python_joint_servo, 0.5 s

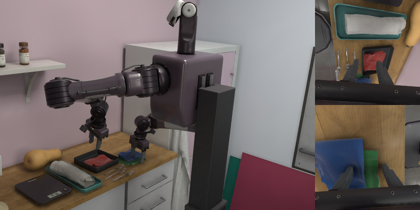R joints -1 9 -12 92 -50 -80 -23, 420 -144 902, 10 0 -100, -99 8 -10, 66. L joints 78 62 -100 127 -55 -30 55, 416 164 1073, 35 -17 -92, 94 3 35, 40. Torso joints 941. Base. Camera -739 1156 1708, 60 -75 -27, -77 -64 6
right.servo_j([-0.024, 0.160, -0.212, 1.614, -0.865, -1.399, -0.403])
right.gripper.move(0.066)
left.servo_j([1.361, 1.079, -1.753, 2.216, -0.968, -0.519, 0.959])
left.gripper.move(0.040)
torso.move(0.941)
base.move(0.000, 0.000, 0.000)

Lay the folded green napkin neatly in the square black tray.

right.servo_j([-0.015, 0.182, -0.243, 1.592, -0.840, -1.369, -0.398])
